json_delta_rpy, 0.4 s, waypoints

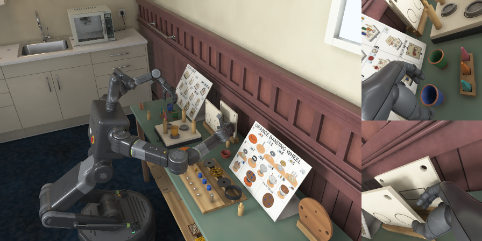R 706 -184 122, 0 91 -42, 100 0 -1, 31, tips 15 24 124, 24 70 125, 6 70 125, -10 40 66, -21 39 59. L 555 335 86, 0 0 -100, -58 82 0, 61, tips 15 -9 125, 24 -84 126, 6 -85 126, -10 -40 66, -21 -39 60. Base. Camera -83 -1590 1120, 30 81 -51, 93 -37 -4

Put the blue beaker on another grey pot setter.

{"right": {"position": {"x": -0.2, "y": -0.5, "z": 0.2}, "rotation": {"roll": 0.1, "pitch": 0.0, "yaw": 0.0}, "grip": 0.33, "thumb": {"thumb_x": -0.4, "thumb_y": 0.5, "thumb_z": 0.3}, "index": {"index_x": 0.5, "index_y": 0.1, "index_z": 0.5}, "middle": {"middle_x": 0.3, "middle_y": 0.3, "middle_z": 0.3}, "ring": {"ring_x": -0.1, "ring_y": 0.0, "ring_z": -0.5}, "little": {"little_x": 0.3, "little_y": -0.1, "little_z": 0.0}}, "left": {"position": {"x": 0.8, "y": 2.8, "z": -1.6}, "rotation": {"roll": 0.2, "pitch": -0.1, "yaw": 0.0}, "thumb": {"thumb_x": 0.0, "thumb_y": -0.3, "thumb_z": 0.0}, "index": {"index_x": 0.0, "index_y": -0.2, "index_z": 0.0}, "middle": {"middle_x": 0.0, "middle_y": 0.3, "middle_z": 0.0}, "ring": {"ring_x": 0.0, "ring_y": -0.6, "ring_z": -0.6}, "little": {"little_x": 0.2, "little_y": 0.1, "little_z": 0.1}}, "base": {"forward": -0.4, "left": -0.1, "turn_left": 0.0}}
